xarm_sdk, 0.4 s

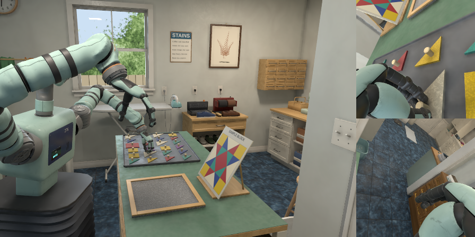R 498 -308 1287, 0 0 -100, 94 -34 0, 81, tips 13 -10 103, 18 89 104, 3 90 105. L 376 437 917, 0 0 -100, -86 51 0, 7, tips 13 -28 105, 20 -47 106, 5 -49 106. Base. Camera 658 -953 1447, -7 97 -23, 100 8 1
right.set_servo_cartesian([498.3, -308.0, 1286.8, 179.9, -0.2, 69.9])
right.set_gripper_position(850)
right.move_thumb(12.6, -10.4, 103.3)
right.move_index(17.8, 89.0, 104.3)
right.move_middle(3.4, 89.6, 105.3)
left.set_servo_cartesian([375.7, 436.5, 916.8, 179.9, 0.0, -120.4])
left.set_gripper_position(74)
left.move_thumb(12.9, -28.5, 104.9)
left.move_index(19.9, -47.3, 105.9)
left.move_middle(5.3, -48.9, 105.6)
base.move(0.0, 0.0, 0.0)

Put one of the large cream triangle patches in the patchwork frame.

right.set_servo_cartesian([498.5, -307.9, 1286.8, 179.9, -0.2, 69.9])
right.move_thumb(12.6, -10.3, 103.3)
left.set_servo_cartesian([376.1, 437.0, 929.9, 179.9, 0.0, -120.3])
left.set_gripper_position(44)
left.move_thumb(13.2, -29.1, 103.8)
left.move_index(19.9, -44.4, 104.9)
left.move_middle(5.2, -48.9, 104.5)
base.move(0.1, 0.0, 0.0)
